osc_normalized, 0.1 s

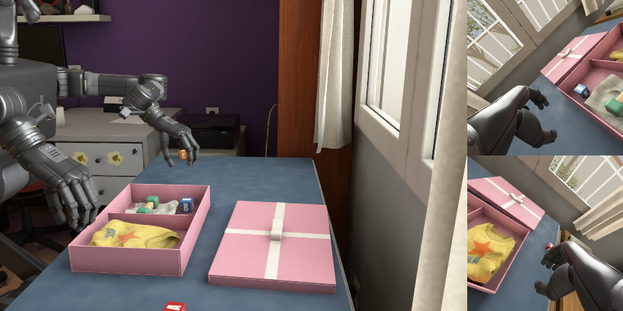R 546 -493 163, 0 1 -100, 100 0 0, 34, tips 15 23 124, 21 71 125, 4 71 126, -13 72 122, -28 74 109. L 571 6 118, 19 -4 -98, -97 17 -20, 49, tips 15 -15 125, 23 -79 126, 6 -79 125, -10 -40 66, -22 -39 59. Base. Camera 967 -1105 469, -20 94 -28, 98 21 -1

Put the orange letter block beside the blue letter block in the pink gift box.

[0.000, 0.000, 0.000, 0.000, 0.000, 0.000, 0.29, 0.000, 0.000, 0.000, 0.000, 0.000, 0.000, 0.000, 0.000, 0.000, 0.000, 0.000, 0.000, 0.000, 0.000, 0.000, -0.047, 0.126, -0.002, -0.003, -0.010, -0.086, -0.04, 0.000, 0.000, 0.000, 0.000, 0.000, 0.000, 0.000, 0.000, 0.000, 0.000, 0.000, 0.000, 0.000, 0.000, 0.000, 0.000, 0.000, 0.000]
